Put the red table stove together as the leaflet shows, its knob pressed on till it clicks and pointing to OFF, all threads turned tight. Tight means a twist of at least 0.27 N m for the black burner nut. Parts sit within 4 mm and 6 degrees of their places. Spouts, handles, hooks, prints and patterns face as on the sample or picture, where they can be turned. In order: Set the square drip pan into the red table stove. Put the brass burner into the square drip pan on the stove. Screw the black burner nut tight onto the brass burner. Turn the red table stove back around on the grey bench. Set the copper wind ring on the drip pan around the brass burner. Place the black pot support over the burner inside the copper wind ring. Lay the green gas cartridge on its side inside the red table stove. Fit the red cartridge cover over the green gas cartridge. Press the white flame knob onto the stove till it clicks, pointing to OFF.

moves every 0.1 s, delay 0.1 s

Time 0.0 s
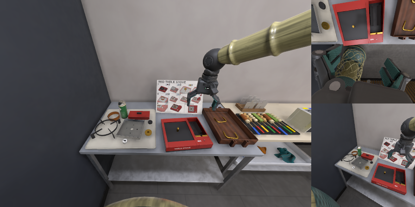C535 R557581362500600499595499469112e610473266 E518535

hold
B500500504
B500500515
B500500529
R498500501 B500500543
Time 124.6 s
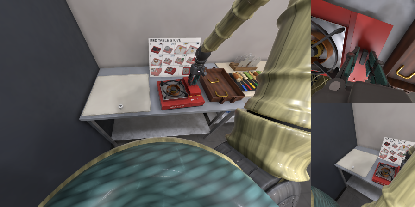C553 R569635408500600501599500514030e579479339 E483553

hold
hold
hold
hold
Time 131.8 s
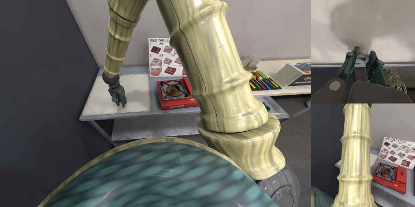C553 R444643365499600500597501476031e506484339 E483553

R557476504499496499500e553476498
R559479504500495499500e554480498
R560483504500495499500e554483496
R560484503500495499500e555485495
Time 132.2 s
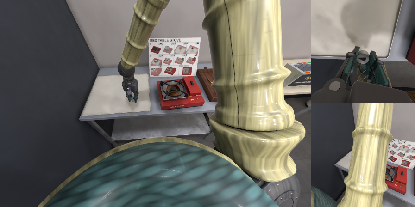C553 R466634366499600500598501483031e530474337 E483553

R561486503500494499500e556488493
R561487504500494499500
R562488504499495499500
R562489504499495499500e560495488
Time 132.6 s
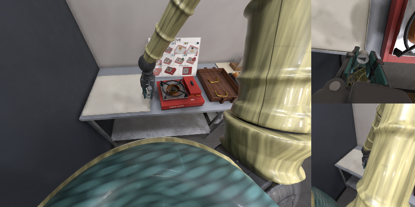C553 R493627368498600500600501491030e556470334 E483553

R562490505500495499500e560497486
R563491505500495499500e559499483
R563492504500495499500e558501480
R563493504500495499500e558504478
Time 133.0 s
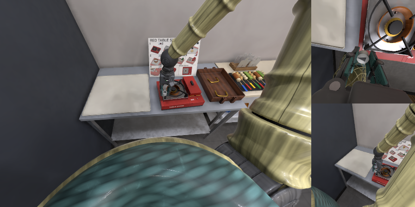C553 R520623370498600499600502499030e584470326 E483553

R563493504500495498500e557506476
R563494505500495498500e555509473
R563496505500495499500e551510471
R562497504500495499500e547511471
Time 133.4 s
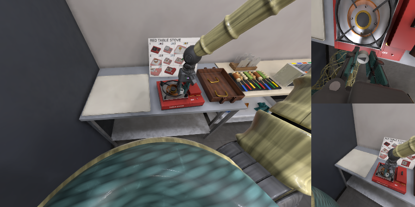C553 R551620372498600499600502508030e610474314 E483553

R558500504e540511475
R550503504500499498500e530510480
R534505503500499498500
R520506502
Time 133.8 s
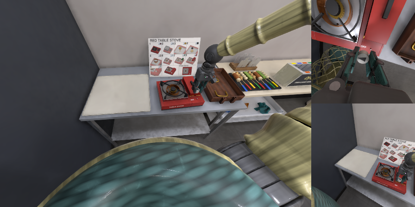C553 R570621374498600499599502511030e625480305 E483553

R509503501
hold
hold
R500500500
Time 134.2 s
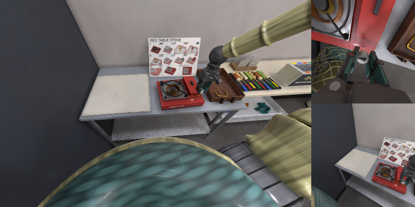C553 R574622374499600499599501511030e625480305 E483553

hold
hold
R500505500
R500512499
R500522499501499500500e497507516
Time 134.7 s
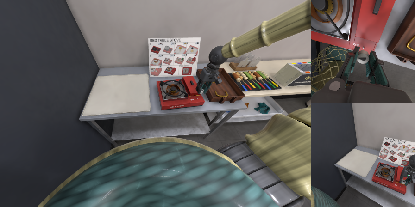C553 R574624374499600499599501511030e624480308 E483553

R500530500e496510522
R500531499e493510524
R500527499e492508521
R500520499e493506517
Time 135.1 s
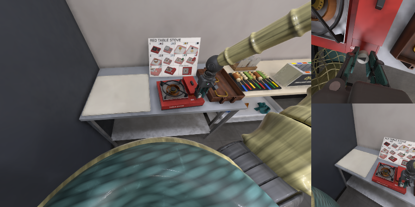C553 R574637374499600499599501512030e621485317 E483553

R500514499e495505512
R500514500e495505511
R500512500e495504510
R501514500e496505511
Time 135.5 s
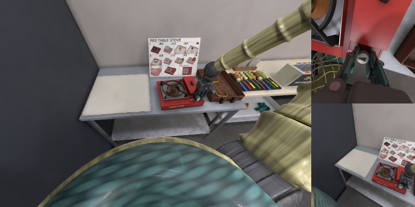C553 R574642374499600500599501512031e619486322 E483553

R501517500e498508511
Re498508511
R501518500
hold
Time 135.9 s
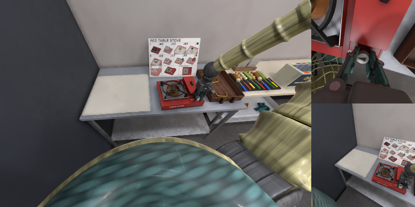C552 R574642374500600500599500512030e619486323 E483553

hold
R501513500
R500508500
R500504500
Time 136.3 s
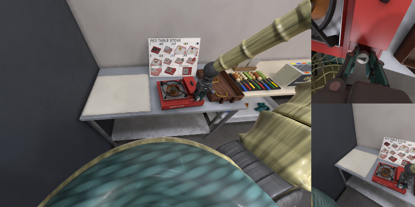C553 R574642374500600500599500512030e619485322 E483553

R500500500
R499499500e505502497
Re506502498
hold
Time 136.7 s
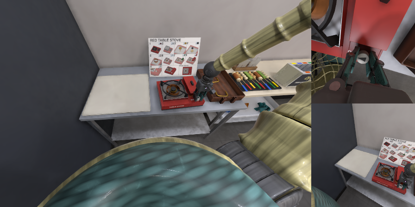C553 R574641373500600500599500512030e619485321 E483553

hold
hold
R500500500500500501514
hold
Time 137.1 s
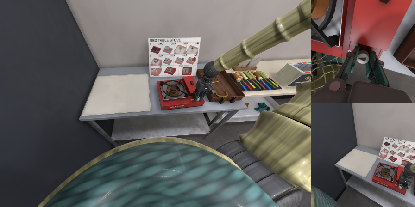C553 R574642374500600500599500512037e619485321 E483553

hold
hold
hold
hold
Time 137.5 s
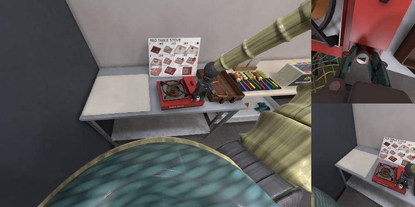C553 R574642374499600500599501512045e620486321 E483553

R499492499
R498482500
R496467503e507490477
R492455506e509488471
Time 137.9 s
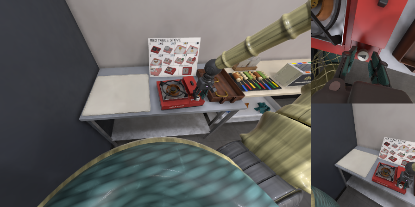C553 R573634374499600500599501512045e622483315 E483553

R489450508e506488472
R488452510e501487477
R491464509e490484485
R493477506e479481493
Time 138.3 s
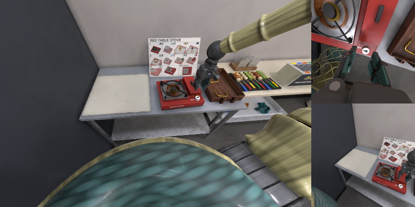C553 R569614378499600500599501512045e621476304 E483553

R496490503e483487498
R499497501
hold
hold
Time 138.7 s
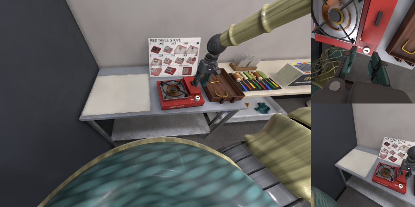C553 R568612379499600500599501512045e617473304 E483553

hold
hold
hold
hold
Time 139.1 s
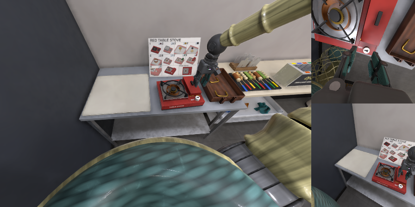C553 R569611379499600500599501512045e617473304 E483553

hold
hold
hold
hold
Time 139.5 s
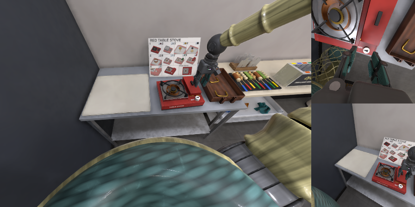C553 R569612379499600500599501512045e617473304 E483553

hold
hold
hold
hold
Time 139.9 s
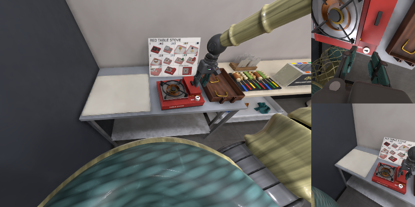C553 R569612379499600500599501512045e617473304 E483553

done
